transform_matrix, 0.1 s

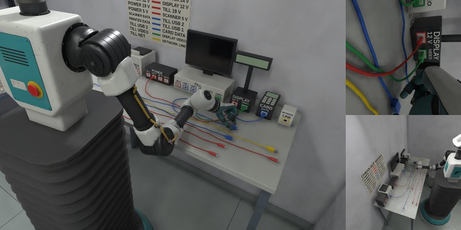R 457 -498 18, -12 -68 -72, 99 -17 0, 16, tips 15 25 124, 15 69 125, 6 43 74, -10 40 66, -21 39 60. Base. Camera -455 -552 695, 75 29 -59, 38 -92 3
matrix: 0.119 0.986 -0.117 0.457 0.709 -0.167 -0.685 -0.498 -0.695 -0.002 -0.719 0.018; gripper: 0.016; thumb: 0.015 0.025 0.124; index: 0.015 0.069 0.125; middle: 0.006 0.043 0.074; ring: -0.010 0.040 0.066; little: -0.021 0.039 0.060
base: 0.000 0.000 0.000

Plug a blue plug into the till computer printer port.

matrix: 0.114 0.987 -0.112 0.456 0.711 -0.160 -0.684 -0.499 -0.694 -0.002 -0.720 0.012; gripper: 0.009; thumb: 0.015 0.030 0.124; index: 0.015 0.063 0.125; middle: 0.006 0.044 0.075
